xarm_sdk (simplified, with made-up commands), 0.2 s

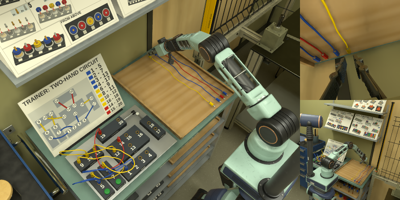R 820 -183 61, 70 -3 -72, 5 100 1, 24. Base. Camera -25 697 1208, 42 -44 -80, -71 -71 1
arm.set_servo_cartesian([819.6, -183.2, 61.4, 179.5, 44.3, 176.6])
arm.set_gripper_position(146)
base.move(0.0, 0.0, 0.0)

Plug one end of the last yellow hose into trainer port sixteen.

arm.set_servo_cartesian([819.1, -182.3, 44.4, 180.5, 44.2, 177.7])
base.move(0.1, 0.1, 0.0)
